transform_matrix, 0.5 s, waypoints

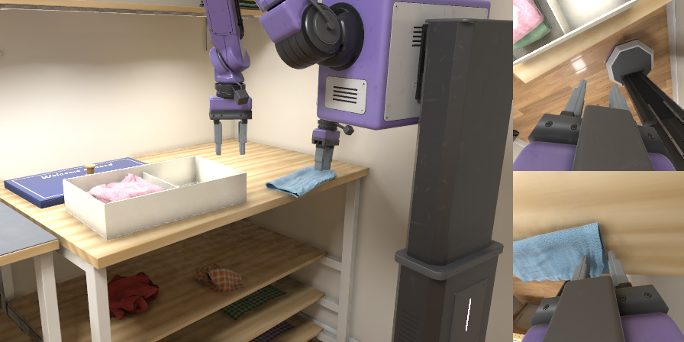R 514 -235 31, -4 15 -99, 26 -95 -16, 36. L 317 255 191, 0 0 -100, -47 -89 0, 45. Base. Camera -631 872 455, 78 -57 -27, -59 -81 1
right matrix: 0.966 0.255 -0.044 0.514 0.259 -0.954 0.154 -0.235 -0.003 -0.160 -0.987 0.031; gripper: 0.036
left matrix: 0.885 -0.465 -0.004 0.317 -0.465 -0.885 0.004 0.255 -0.005 -0.002 -1.000 0.191; gripper: 0.045
base: 0.000 0.000 0.000

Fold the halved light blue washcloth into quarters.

right matrix: 0.961 0.271 -0.045 0.513 0.275 -0.949 0.154 -0.236 -0.001 -0.161 -0.987 0.015
left matrix: 0.885 -0.465 -0.004 0.318 -0.465 -0.885 0.004 0.255 -0.005 -0.002 -1.000 0.191
